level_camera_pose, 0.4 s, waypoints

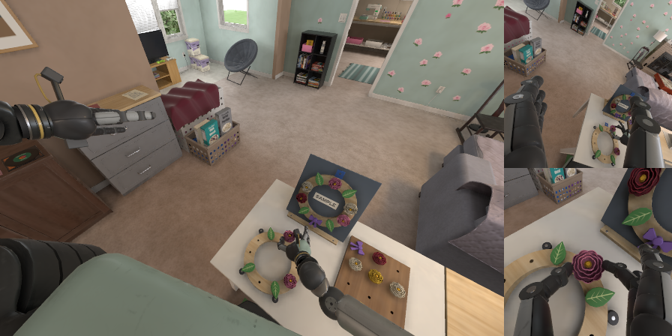R 165 772 304, -8 65 75, 97 -11 20, 41, tips 0 -30 144, 23 81 144, 0 28 146, -23 78 145. L -304 245 395, 49 43 76, 86 -34 -37, 126, tips 0 76 145, 23 -74 147, 0 -74 147, -23 -74 147. Base. Camera 861, 0 73 68, 100 0 0
R541693326492565575597489520041t500500500i500500500m500500500r500500500 L424561349549543576586466463126t500500500i500500500m500500500r500500500 B500500500

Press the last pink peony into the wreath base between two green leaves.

R539699328491565575597489522027t500532486m500453475 L424561348550543576586466463126
